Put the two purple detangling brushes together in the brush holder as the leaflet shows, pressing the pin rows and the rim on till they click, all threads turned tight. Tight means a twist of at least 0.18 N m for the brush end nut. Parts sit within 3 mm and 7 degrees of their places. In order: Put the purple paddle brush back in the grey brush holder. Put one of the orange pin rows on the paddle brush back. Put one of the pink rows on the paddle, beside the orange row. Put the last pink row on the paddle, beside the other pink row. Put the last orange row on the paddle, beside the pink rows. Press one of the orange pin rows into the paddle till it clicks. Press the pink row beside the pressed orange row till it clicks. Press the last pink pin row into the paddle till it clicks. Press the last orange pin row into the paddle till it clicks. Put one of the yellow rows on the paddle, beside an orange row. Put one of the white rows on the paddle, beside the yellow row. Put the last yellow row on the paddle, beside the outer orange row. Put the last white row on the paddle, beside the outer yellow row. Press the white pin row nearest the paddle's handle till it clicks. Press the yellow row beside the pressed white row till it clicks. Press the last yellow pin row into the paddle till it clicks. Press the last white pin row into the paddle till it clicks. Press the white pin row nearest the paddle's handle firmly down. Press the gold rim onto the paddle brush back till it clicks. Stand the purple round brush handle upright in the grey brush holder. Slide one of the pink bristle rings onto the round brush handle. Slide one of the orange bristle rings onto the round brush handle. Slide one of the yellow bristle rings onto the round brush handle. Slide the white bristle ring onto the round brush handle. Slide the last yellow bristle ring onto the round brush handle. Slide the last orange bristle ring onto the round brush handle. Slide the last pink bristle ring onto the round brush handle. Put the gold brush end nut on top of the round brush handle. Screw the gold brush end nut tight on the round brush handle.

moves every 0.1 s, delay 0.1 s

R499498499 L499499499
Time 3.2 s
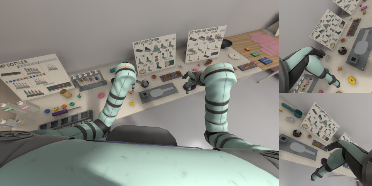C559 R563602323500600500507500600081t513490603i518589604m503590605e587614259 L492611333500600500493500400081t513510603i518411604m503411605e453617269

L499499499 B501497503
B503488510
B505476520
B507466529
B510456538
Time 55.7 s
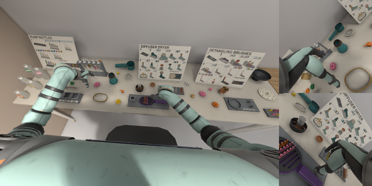C559 R541658343502600500508500600037t513505604i513574605m505536562e583615260 L413630351500600499492499400081t513510603i518411604m503411605e389599260

R550498515
R550499515500500501500
R550499515
R550499515
R548501515
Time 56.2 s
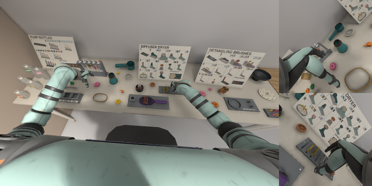C559 R569658352501600500508500600038t513504604i513574605m505537562e599606262 L413630351500600499492499400081t513510603i518411604m503411605e389599260

R547504514500501501500
R543510513
R537516511
R526515508501500500500
R516512504
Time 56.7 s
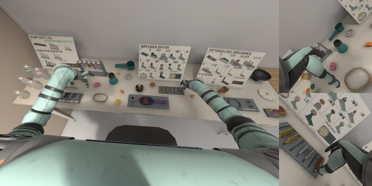C559 R592664359500600500508500600038t513504604i513574605m505537562e605599266 L413629351500600499492499400081t513510603i518411604m503411605e389599260

R507506501
hold
hold
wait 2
R499499499
hold
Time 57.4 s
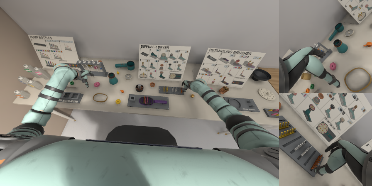C559 R594667360500600500508499600038t513504604i513574605m505537562e604599268 L413629351500600499492499400081t513510603i518411604m503411605e389599260

hold
hold
R500499499
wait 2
R500501499
R501504498
R501506498
R501508499
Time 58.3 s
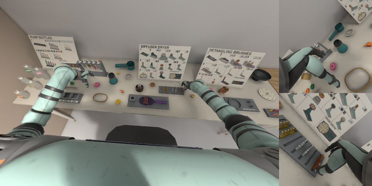C559 R594669360500600500508500600038t513504604i513574605m505537562e604599268 L413629351500600499492499400081t513510603i518411604m503411605e389599260

R501509499
R500509499
R500506499
R500503499
hold
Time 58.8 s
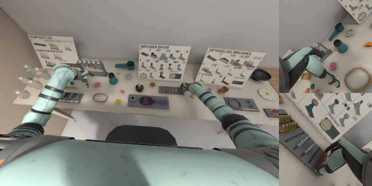C559 R595673360500600500508500600038t513504604i513574605m505537562e601600269 L413629351500600499492499400081t513510603i518411604m503411605e389599260

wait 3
Rt500503500i500497500
Rt500505500i500495500
Rt500505500i500495500
R500499499t500505500i500495500
Rt500504500i500495500
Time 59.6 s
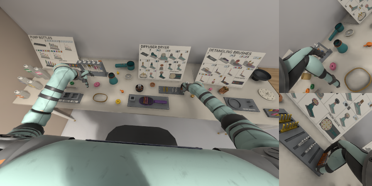C559 R594674360500600500508500600032t513509604i513570605m505537562e601600269 L413629351500600499492499400081t513510603i518411604m503411605e389599260

Rt500499500i500498500
Rt500502500i500497500m500500499
Ri500498500m500500498
Rt500504500i500497500m500500497
Rt500504500
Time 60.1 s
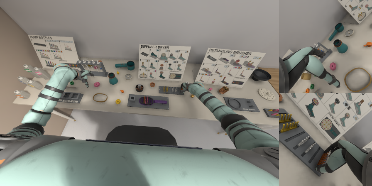C559 R594674360500600500508500600030t513509604i513568605m505537561e601600269 L413629351500600499492499400081t513510603i518411604m503411605e389599260

Rm500500498
Rt500504500i500497500
hold
R500497499
R500492499
R499486499
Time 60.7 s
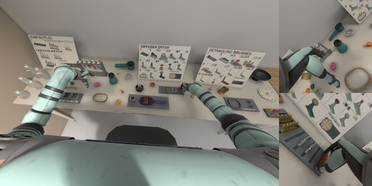C559 R594673360500600500508500600029t513510605i513568606m505537559e601600269 L413629351500600499492499400081t513510603i518411604m503411605e389599260

R494480497
R486478494499500501500
R474483490
R463490486e496509491
R456494484e491512491
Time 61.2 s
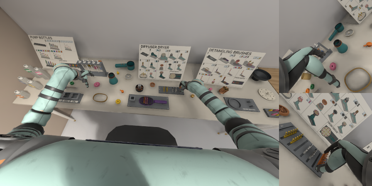C559 R585665357500600500508500600029t513510605i513568606m505537559e604601265 L413629351500600499492499400081t513510603i518411604m503411605e389599260

R453496484e485515492
R453497484500500500500e482516493
R453498483e480516494
R453497483e478515495
R454497483
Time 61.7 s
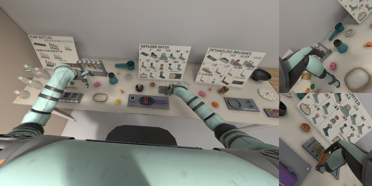C559 R560663348500600500509500600029t513510605i513568606m505537559e596609261 L413629351500600499492499400081t513510603i518411604m503411605e389599260

R454497483
R453497483
R453497483
R454497483e471509497
R458498484e473507498
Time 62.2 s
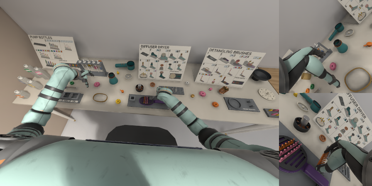C559 R534662339500600500509500600029t513510605i513568606m505537559e581616258 L413629351500600499492499400081t513510603i518411604m503411605e389599260

R464500486e479503502
R475501490e489500505
R487501495e496499506
R496500498e499499504
R500499499e500499502
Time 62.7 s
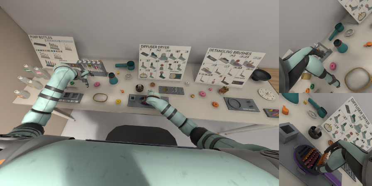C559 R519663334500600500509500600029t513510605i513568606m505537559e572618259 L413629351500600499492499400081t513510603i518411604m503411605e390599260

hold
hold
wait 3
R502499499
hold
hold
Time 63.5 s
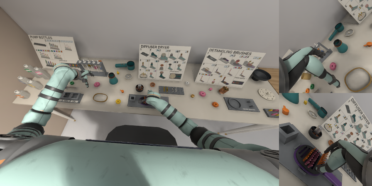C559 R519663334500600500508500600029t513510605i513568606m505537559e572618259 L413630351500600499492499400081t513510603i518411604m503411605e389599260

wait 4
R501501499
R500503499500501499500
R500507499500501498500
R500511499501500498500
R500511499
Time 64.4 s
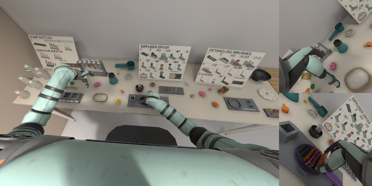C559 R519665334501600500509500600029t513510605i513568606m505537559e571618259 L413629351500600499492499400081t513510603i518411604m503411605e389599260

R500509499
R501506499500501500500
R501504499
R500502499500500500500
R500501499
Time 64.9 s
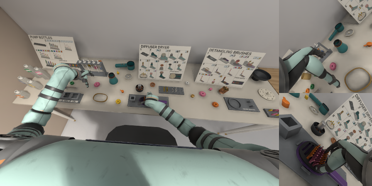C559 R519670334503600500510500599029t513510605i513568606m505537559e570618259 L413629351500600499492499400081t513510603i518411604m503411605e389599260

R501500499
hold
hold
Rt499502500
Rt500501500i500499500
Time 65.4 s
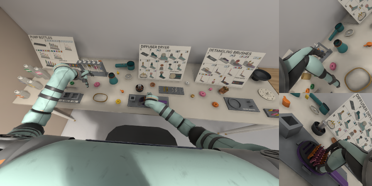C559 R519671334503600500510500600029t513510605i513568606m505537559e570618259 L413630351500600499492499400081t513510603i518411604m503411605e389599260

Rt500499500i500501500
Rt500499500i500502500
Rt500498500i500502500
Rt500497500i500503500
Rt500496500i500504500
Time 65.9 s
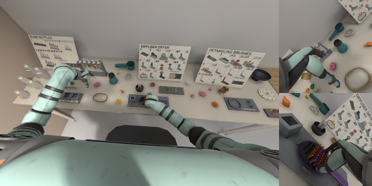C559 R519671334503600500510500600032t512509605i513570606m505537559e570618259 L413630351500600499492499400081t513510603i518411604m503411605e389599260

Rm500500502
Rm500500503
Ri500501500
Rm500500502
hold
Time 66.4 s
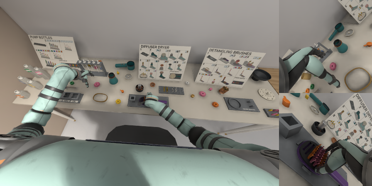C559 R519671334503600500510500600038t512505605i512574606m505536562e570618259 L413630351500600499492499400081t513510603i518411604m503411605e389599260

hold
R501496499
R501492499
R501487500
R501484500
R500486499
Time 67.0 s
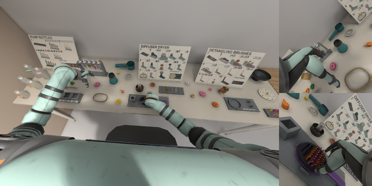C559 R519667334503600500510500600038t512505605i512574606m505536562e570618259 L413629351500600499492499400081t513510603i518411604m503411605e389599260

R500490499e502499502
hold
R501498499
hold
hold
Rt515485499i505488500m500493500
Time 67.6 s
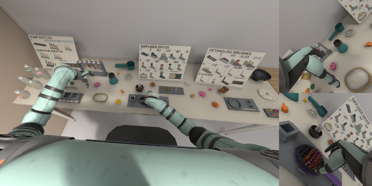C559 R519664334503600500510500600038t512505605i512574606m505536562e571618259 L413629351500600499492499400081t513510603i518411604m503411605e389599260

Rt515484498i506486501
Rt516487497i505480498
Rt517494496i502480496
Rt516498496i500481494
Rt516499495i498482492
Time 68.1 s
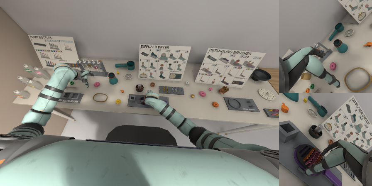C559 R519664334503600500510500600038t535489601i519549603m505530562e571618259 L413629351500600499492499400081t513510603i518411604m503411605e389599260

Rt517501494i498483490
Rt516501494i499488491
Rt514502494i499492493
Rt514502493i499496494
Rt514503492i499497495
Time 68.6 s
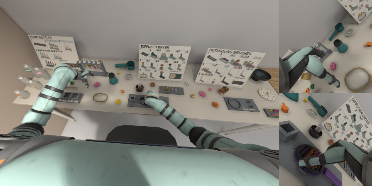C559 R519664334503600500510500600027t559490593i516529591m505530562e571618259 L413629351500600499492499400081t513510603i518411604m503411605e389599260

Rt513503492i500498495
R501498499t513504490i500498495
R501496499500498500500t513505489i500499495
R501494499500495500500t512505489i500499495
R502491499500490500500t510504490i500500495
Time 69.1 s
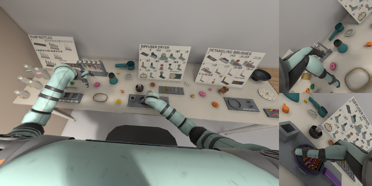C559 R519663334503600500508500600019t580495578i516526582m505530562e571618259 L413629351500600499492499400081t513510603i518411604m503411605e389599260

R503489498500486500500t509505489i500500495
R503488498500484501500t510506487i500500495
R503488499500483501500t509506486i500500494
R503490499499482500500t507505487i500500494
R503491499499482500500t506506486i500501494
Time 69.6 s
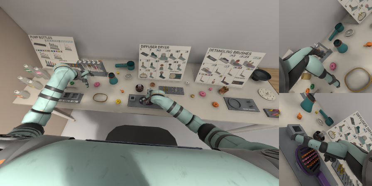C559 R520658334503600501479500598011t595504559i516525574m505530562e580615262 L413629351500600499492499400081t513510603i518411604m503411605e389599260

R503494498499482501500t505506487i500501495
R503496499500482501500t505506488i501502495e521484513
R503498499500482501500t504506488i501502495
R503499499499482501500t503506489i500502495
R503499498499482501500
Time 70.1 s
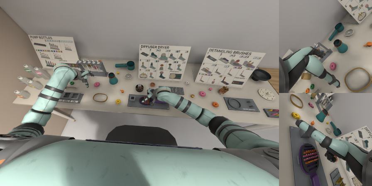C559 R521656333502600501447500585003t603513540i517528565m505530562e591607269 L413630351500600499492499400081t513510603i518411604m503411605e389599260

R503499498499482501500
R503499499499482500500i500500499
R503499499499482500500
R502499498499482501500
R503499498500483501500
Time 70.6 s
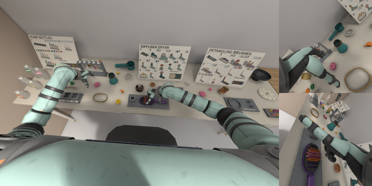C559 R522657333502600500421501561000t604516534i516528562m505530562e598598276 L413630351500600499492499400081t513510603i518411604m503411605e389599260

R503501498500483501500
R503503499499482500500
R502505499499482500500
R502507499499482501500
R502508498500483501500
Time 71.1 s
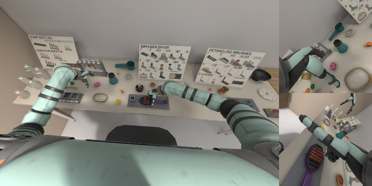C559 R523659332501600500405501532000t604516534i516528562m505530562e599592282 L413630351500600499492499400081t513510603i518411604m503411605e389599260

R502507498500484500500
R502505498500488500500
R501502499500492500500
R501501499500496500500
hold
